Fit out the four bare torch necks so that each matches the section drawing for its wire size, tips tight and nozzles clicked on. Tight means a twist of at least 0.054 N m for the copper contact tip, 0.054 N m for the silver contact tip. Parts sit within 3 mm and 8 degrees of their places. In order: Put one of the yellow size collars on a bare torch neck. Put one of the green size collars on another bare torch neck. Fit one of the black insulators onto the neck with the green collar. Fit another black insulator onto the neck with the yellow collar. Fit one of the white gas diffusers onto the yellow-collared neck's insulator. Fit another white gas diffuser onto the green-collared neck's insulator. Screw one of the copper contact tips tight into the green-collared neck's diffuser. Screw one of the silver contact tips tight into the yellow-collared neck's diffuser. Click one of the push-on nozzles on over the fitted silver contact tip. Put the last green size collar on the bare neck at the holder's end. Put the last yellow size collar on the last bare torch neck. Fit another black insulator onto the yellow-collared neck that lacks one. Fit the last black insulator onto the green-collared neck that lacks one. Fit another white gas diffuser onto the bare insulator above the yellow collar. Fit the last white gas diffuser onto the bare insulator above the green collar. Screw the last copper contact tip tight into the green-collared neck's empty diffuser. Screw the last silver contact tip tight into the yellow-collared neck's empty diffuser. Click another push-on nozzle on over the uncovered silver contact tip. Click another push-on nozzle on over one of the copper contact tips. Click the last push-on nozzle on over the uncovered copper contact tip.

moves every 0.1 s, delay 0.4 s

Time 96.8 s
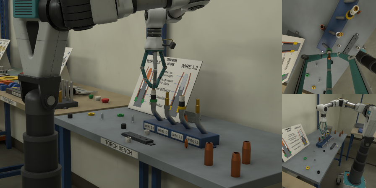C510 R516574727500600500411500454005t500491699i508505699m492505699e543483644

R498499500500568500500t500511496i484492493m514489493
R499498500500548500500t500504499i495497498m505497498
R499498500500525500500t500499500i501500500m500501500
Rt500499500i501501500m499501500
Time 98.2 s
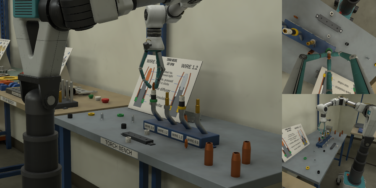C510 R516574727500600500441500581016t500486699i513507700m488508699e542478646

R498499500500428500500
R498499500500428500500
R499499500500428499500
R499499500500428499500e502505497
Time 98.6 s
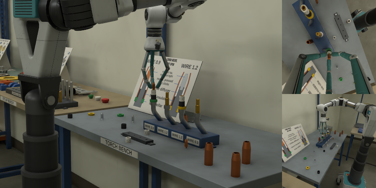C510 R516574727500600500403500526018t500485699i514508700m486508699e543480645

R498499500500428500500
R498498500500428500500
R498499500500429500500
R499499500500429500500e502504496
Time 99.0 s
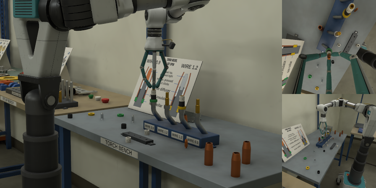C510 R516574727500600500419500442018t500485699i514508700m486508699e543483645

R499499500500428500500
R499498500500428500500
R498499500500428500500
R498499500500428500500
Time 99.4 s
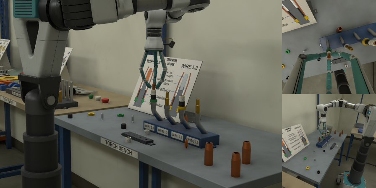C510 R516574727500600500494500400018t500485699i514508700m486508699e543485644

R498499500500428500500e502505496
R499499500500428500500
R499499500500428500500
R499499500500429500500
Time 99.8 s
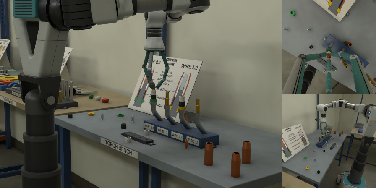C510 R516574727500600500573500432018t500485699i514508700m486508699e544487644

R498499500500429500500t500502500i497498500m502499500e501504498
R498499500500428500500t500504500i495497500m504498500
R498499500500432500500t500504500
R498499500500453500500t500504500i495497500m504498500
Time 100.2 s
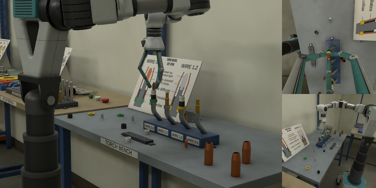C510 R516574727500600500599500514018t500485699i514508700m486508699e544488644

R499499500500476500500t500499500i495497499m504498500
Rt500499500i499499499m504498500
Rt500505498i494496497m505497498
R498499499t500512496i486492493m512493494
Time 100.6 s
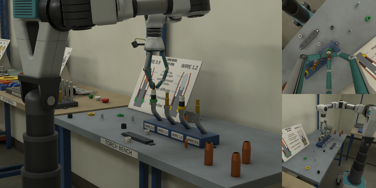C510 R516574727500600500553500585011t500488699i510506700m490506699e544490644

R498499499500504500500t500513496i483491493m514492493
R498498500500525500500t500511496i484490493e500497499
R498498500500548500500
R498498500500565500500
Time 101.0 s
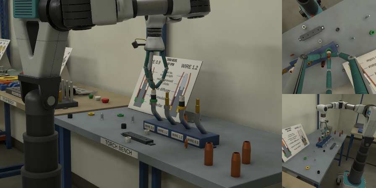C510 R516574727500600500534500594008t500488699i509505700m492505700e544490644

R498499500500571500500i483490493m514491494e500497499
R498498500500572500500t500512496i481489492m517490493
R498498500500572500500t500514495i479488491m518489492
R498499500500572500500t500515495i478488490m520489491e500495498
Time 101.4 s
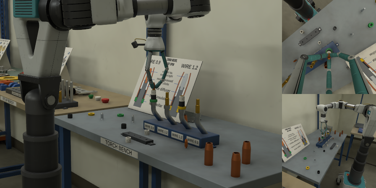C510 R516574727500600500557500582006t500490699i508505699m492505699e544490644

R499499500500572500500
R499498500500572500500
R499498500500572500500
R499499500500572500500
